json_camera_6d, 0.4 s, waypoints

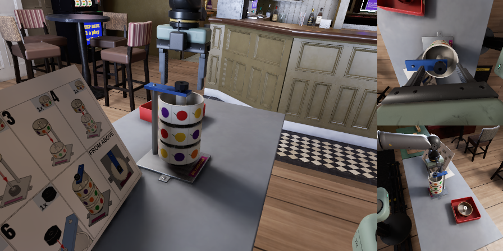R -15 -104 608, -5 90 44, 94 19 -27, 80. Camera 410, 5 -89 -45
{"arm": {"position": [-0.015, -0.104, 0.608], "rotation": [0.331, -0.400, 0.855, 0.942, 0.193, -0.274], "gripper": 0.080}}

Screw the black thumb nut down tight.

{"arm": {"position": [0.009, -0.154, 0.570], "rotation": [0.328, -0.403, 0.854, 0.943, 0.191, -0.272], "gripper": 0.079}}
